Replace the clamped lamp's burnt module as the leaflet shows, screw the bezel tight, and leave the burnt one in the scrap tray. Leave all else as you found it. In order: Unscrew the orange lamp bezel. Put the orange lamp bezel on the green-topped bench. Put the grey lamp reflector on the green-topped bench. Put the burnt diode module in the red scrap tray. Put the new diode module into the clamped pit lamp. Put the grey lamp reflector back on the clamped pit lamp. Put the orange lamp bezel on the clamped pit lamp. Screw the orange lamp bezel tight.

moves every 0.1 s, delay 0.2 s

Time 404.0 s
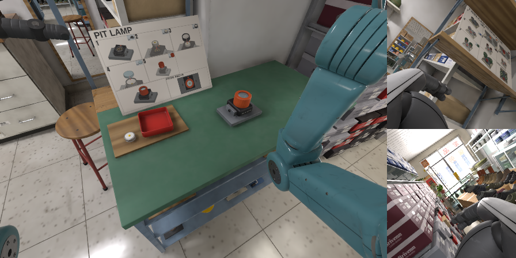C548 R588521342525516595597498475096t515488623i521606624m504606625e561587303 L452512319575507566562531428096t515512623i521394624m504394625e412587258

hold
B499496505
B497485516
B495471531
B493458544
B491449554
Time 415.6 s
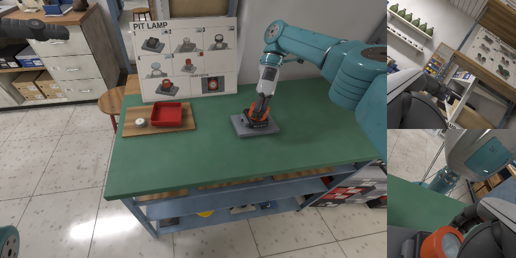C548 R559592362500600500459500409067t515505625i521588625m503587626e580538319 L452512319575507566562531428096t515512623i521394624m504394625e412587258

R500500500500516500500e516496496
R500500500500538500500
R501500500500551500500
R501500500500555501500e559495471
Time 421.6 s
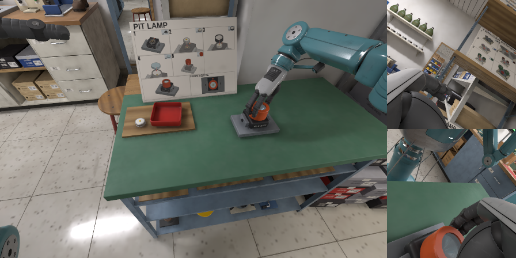C548 R559592362499600500428500431053t516513625i521581626m504581625e592537315 L452512319575507566562531428096t515512623i521394624m504394625e412587259

Ri500501500m500501500
Rt499499500i500502500m500502500
Rt499499500i500502500m500503500
R500500500t500498500i500503500m500503500
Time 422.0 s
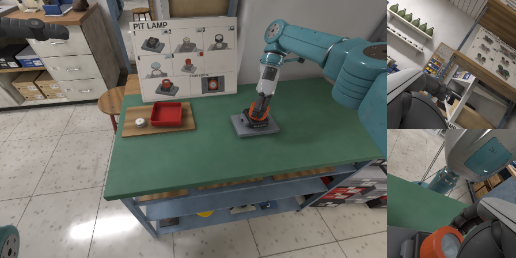C548 R559592362500600501459500409056t516511625i521582626m504582625e580537319 L452512319575507566562531428096t515512623i521394624m504394625e412587259

Rt499492500i500507500m500506500
Rt499494500i500505500
hold
R500500500500512500500
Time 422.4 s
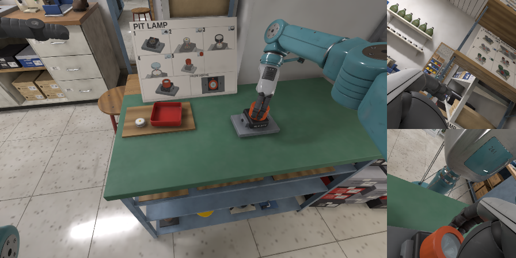C548 R559592362500600500458500409068t515505625i521588626m504587625e580537319 L452512319575507566562531428096t515512623i521394624m504394625e412587259

R500500500500533500500
R501500500500549500500e552495481
R501500500500554501500t500501500
R500499500500555501500
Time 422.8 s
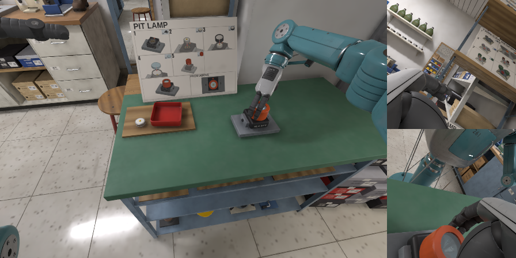C548 R559592362501600500425501433070t515504625i521589626m504589625e592537315 L452512319575507566561531428096t515512623i521394624m504394625e412587258

R500499500500555501500e551496464
R500499500500554501500
R500499500501551501500
R500499500501548501500e527493471
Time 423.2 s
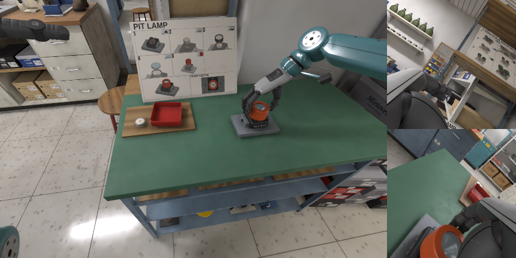C548 R559592362502600499400502507069t515505625i521589626m504589625e613535301 L452512319575507566561531428096t515512623i521394624m504394625e412587258

R500499500501544501500
R500499499501540501500
R499500499500539501500
R499500500500539501500
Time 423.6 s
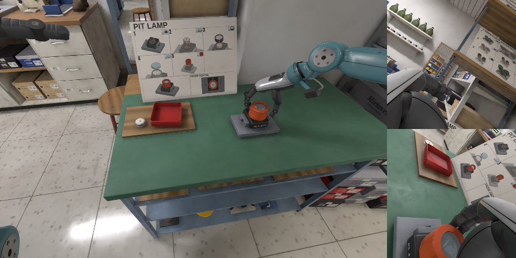C548 R559592362501600500425501566069t515505625i521589626m504589625e622532292 L452512319575507566561531428096t515512623i521394624m504394625e412587258

R500500501501539501500
R500500501501543500500
R500499501500548500500
R499499501500552500500e477492525
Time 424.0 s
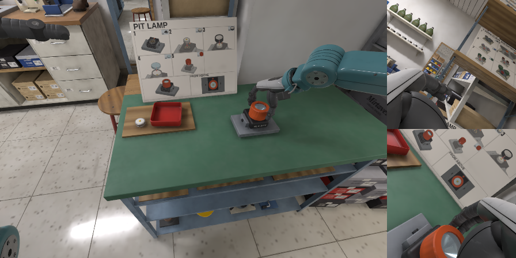C548 R559592362500600499475501597069t515505625i521589626m504589625e621532293 L452512319575507566562531428096t515512623i521394624m504394625e412587259

R499500501501554500500
R500500501501555500500e462490532
R500500500500555500500
R500500500499555499500
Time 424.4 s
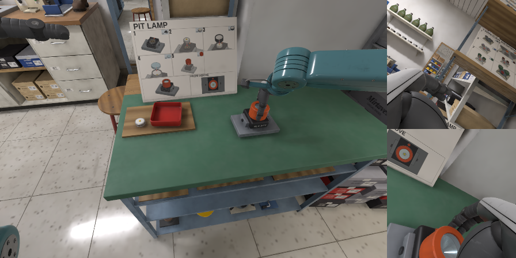C548 R559592362499600500550500586069t515505625i521589626m504589625e609529304 L452512319575507566562531428096t515512623i521394624m504394625e412587258

R500501499499555499500e458503525
R499501499499555500500e458500521
R499500499499555500500e458494517
R499499499499555500500e459491513
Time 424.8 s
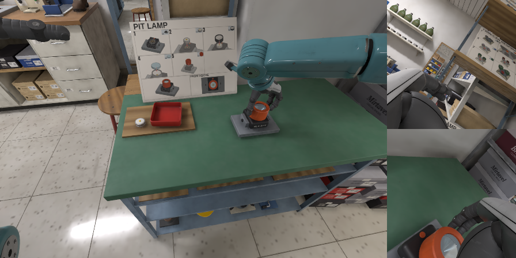C548 R559592362499600501597501523069t515505625i521589626m504589625e592528314 L452512319575507566562531428096t515512623i521394624m504394625e412587258

R500499500499554499500e461494510
R500499500500542499500t500504500i500495500m501494500
R499500500500522500500t500510500i500489500m501490500
Rt500504500i500497500m500498500
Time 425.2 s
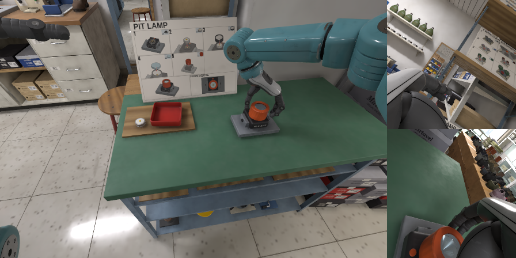C548 R559592362500600500587500451067t515505625i521588626m504588625e577527319 L452512319575507566562531428096t515512623i521394624m504394625e412587258

Rt501516498i499490499m500495499
R500500500500498500500t502529494i499482497m500492498
R500500500500497500500t503537491i499476496m500487498
R501500500500486500500i499476496
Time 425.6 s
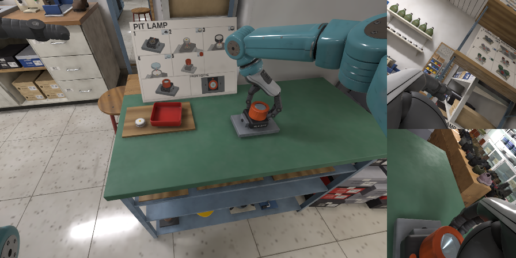C548 R559592362500600500584500446054t515512624i521582625m504582625e576527319 L452512319575507566562531428096t515512623i521394624m504394625e412587258

R501500500500466500500t502536491i499474495m500487498e516487494
R501500500500451500500t501532492i499478496m501489498
R501500500500446500500t501527494i500482497m501491498
R501500500500446500500t500521496i500486498m501494499e534487485
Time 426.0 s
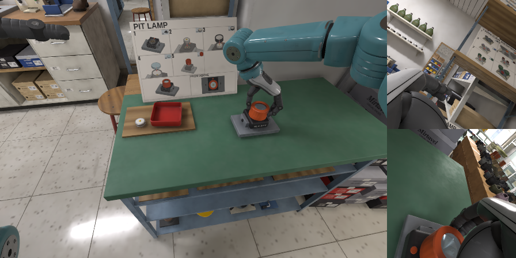C548 R559592362500600500599500487052t516513625i521581625m503579625e582523317 L452512319575506566562531428096t515512623i521394624m504394625e412587259

R500500500500446500500t500516498i500489499m501496499
R500500500500445500500t500513499i499492500m501497500e544504479
R500500500500445501500t499511499i499493499
R500500500500446501500t500512499i499492499
